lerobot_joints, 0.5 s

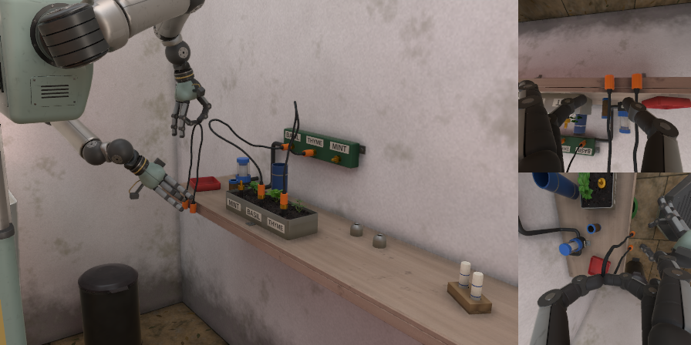R joints 111 -17 -112 75 -68 11 -3, 543 162 1086, 27 1 -96, -96 -10 -27, 0, tips 0 -11 129, 23 78 145, 0 6 132, -23 78 145. L joints 23 48 -88 120 44 -56 -50, 454 136 866, 73 -12 -67, 17 99 1, 53, tips 0 36 145, 23 -98 133, 0 -34 146, -23 -98 133. Torso joints 838. Base. Camera -208 -1298 1349, 54 80 -25, 83 -56 1
{"right_j1.pos": 111.3, "right_j2.pos": -16.6, "right_j3.pos": -111.6, "right_j4.pos": 74.6, "right_j5.pos": -67.9, "right_j6.pos": 11.0, "right_j7.pos": -3.2, "right_grip.pos": 0, "right_thumb_x.pos": 0.0, "right_thumb_y.pos": -10.9, "right_thumb_z.pos": 129.5, "right_index_x.pos": 23.0, "right_index_y.pos": 77.7, "right_index_z.pos": 145.3, "right_middle_x.pos": 0.0, "right_middle_y.pos": 5.8, "right_middle_z.pos": 132.4, "right_ring_x.pos": -23.0, "right_ring_y.pos": 78.0, "right_ring_z.pos": 145.3, "left_j1.pos": 22.9, "left_j2.pos": 48.0, "left_j3.pos": -87.9, "left_j4.pos": 120.5, "left_j5.pos": 43.7, "left_j6.pos": -56.3, "left_j7.pos": -50.0, "left_grip.pos": 42, "left_thumb_x.pos": 0.0, "left_thumb_y.pos": 36.4, "left_thumb_z.pos": 145.1, "left_index_x.pos": 23.0, "left_index_y.pos": -97.8, "left_index_z.pos": 133.4, "left_middle_x.pos": 0.0, "left_middle_y.pos": -34.4, "left_middle_z.pos": 146.2, "left_ring_x.pos": -23.0, "left_ring_y.pos": -97.8, "left_ring_z.pos": 133.4, "t1.pos": 838.1, "forward.pos": 0.0, "left.pos": 0.0, "turn_left.pos": 0.0}

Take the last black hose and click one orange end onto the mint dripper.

{"right_j1.pos": 111.3, "right_j2.pos": -16.3, "right_j3.pos": -111.6, "right_j4.pos": 74.9, "right_j5.pos": -67.9, "right_j6.pos": 10.9, "right_j7.pos": -3.2, "right_grip.pos": 0, "right_thumb_x.pos": 0.0, "right_thumb_y.pos": -5.8, "right_thumb_z.pos": 126.4, "right_index_x.pos": 23.0, "right_index_y.pos": 78.5, "right_index_z.pos": 144.8, "right_middle_x.pos": 0.0, "right_middle_y.pos": -4.4, "right_middle_z.pos": 125.0, "right_ring_x.pos": -23.0, "right_ring_y.pos": 77.8, "right_ring_z.pos": 145.4, "left_j1.pos": 22.9, "left_j2.pos": 47.7, "left_j3.pos": -88.0, "left_j4.pos": 120.4, "left_j5.pos": 44.2, "left_j6.pos": -56.4, "left_j7.pos": -50.5, "left_grip.pos": 42, "left_thumb_x.pos": 0.0, "left_thumb_y.pos": 36.8, "left_thumb_z.pos": 145.1, "left_index_x.pos": 23.0, "left_index_y.pos": -102.3, "left_index_z.pos": 128.7, "left_middle_x.pos": 0.0, "left_middle_y.pos": -34.7, "left_middle_z.pos": 146.2, "left_ring_x.pos": -23.0, "left_ring_y.pos": -102.3, "left_ring_z.pos": 128.7, "t1.pos": 838.1, "forward.pos": 0.0, "left.pos": -0.1, "turn_left.pos": 0.0}
